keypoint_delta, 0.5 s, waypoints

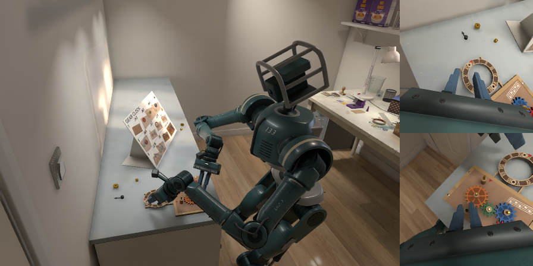R 24 776 901, -25 81 -54, -91 -1 42, 14. L -174 770 828, -61 72 35, 49 -1 87, 32. Base. Camera 836, 1 49 87, 100 -2 0

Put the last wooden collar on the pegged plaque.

R500501500487501505512501494 L500500500 B500500500
